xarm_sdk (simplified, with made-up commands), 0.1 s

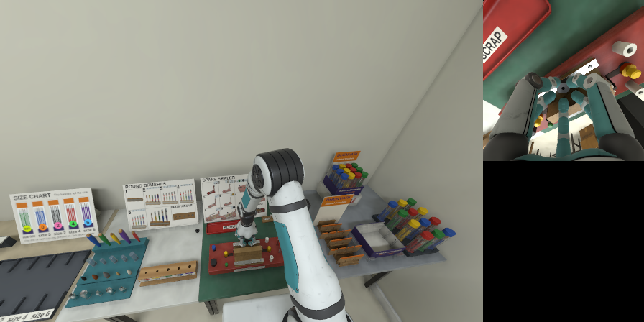R 472 98 93, -6 -1 -100, -100 0 6, 29, tips 0 -23 147, 22 -7 146, 13 18 147, -13 18 147, -21 -7 147. Base. Camera 29 178 956, 80 -9 -60, -11 -99 0
arm.set_servo_cartesian([471.5, 97.9, 92.6, 176.6, -0.7, -89.7])
arm.set_gripper_position(157)
arm.move_thumb(0.0, -22.7, 146.8)
arm.move_index(21.5, -7.3, 146.5)
arm.move_middle(13.2, 18.1, 146.6)
arm.move_ring(-13.3, 18.5, 146.6)
arm.move_little(-21.4, -6.9, 146.9)
base.move(0.0, 0.0, 0.0)

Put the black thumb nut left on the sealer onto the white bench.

arm.set_servo_cartesian([471.3, 97.9, 82.7, 176.6, -0.7, -89.7])
arm.set_gripper_position(160)
arm.move_thumb(0.0, -23.2, 146.8)
arm.move_index(21.4, -7.5, 146.6)
arm.move_middle(12.8, 17.5, 147.2)
arm.move_ring(-13.0, 18.6, 146.7)
arm.move_little(-21.6, -7.0, 146.9)
base.move(-0.1, 0.2, 0.0)
